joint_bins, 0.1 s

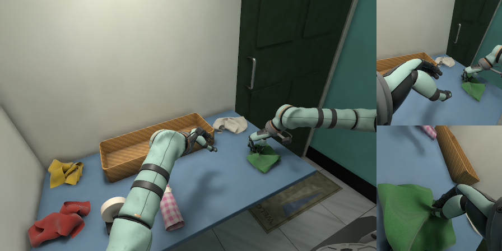R joints 61 42 -53 91 74 -64 29, 569 -79 795, 0 0 -100, 71 71 0, 0, tips 12 30 105, 18 41 105, 4 42 105. L joints 48 62 -30 103 110 -54 50, 541 146 950, -20 -74 -64, -97 26 1, 43, tips 12 -11 104, 18 -67 105, 3 -67 105. Torso joints 197. Base. Camera 98 397 1370, 77 -30 -56, -42 -91 -8

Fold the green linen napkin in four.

130 129 128 130 131 125 129 0 128 128 128 128 128 128 128 128 128 128 128 128 128 128 128 128 138 128 128 128 128 128 128 128 128 128 128 128 128 128
